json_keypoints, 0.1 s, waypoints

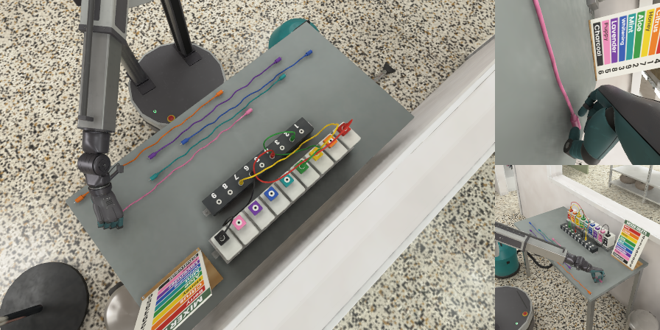R 679 -586 8, 5 -64 -77, 100 8 0, 8, tips 18 29 104, 18 67 105, 7 36 86, -8 31 78, -18 32 70. Base. Camera 1008 -258 948, -20 18 -96, 61 79 2
{"arm": {"points": [672.4, -508.9, 99.6, 665.1, -586.9, 7.7, 692.6, -584.6, 7.7], "thumb": [17.5, 29.0, 104.3], "index": [17.5, 67.0, 105.5], "middle": [6.6, 36.2, 86.3], "ring": [-8.3, 31.4, 78.3], "little": [-18.1, 31.9, 70.3]}, "base": [0.0, 0.0, 0.000]}

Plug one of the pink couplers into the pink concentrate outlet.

{"arm": {"points": [672.7, -509.3, 93.5, 665.6, -587.3, 1.6, 692.7, -585.1, 1.6], "thumb": [17.5, 29.1, 104.3], "index": [17.1, 67.0, 104.6], "middle": [6.5, 36.4, 86.4], "ring": [-8.4, 30.7, 77.2], "little": [-17.8, 32.0, 70.7]}}
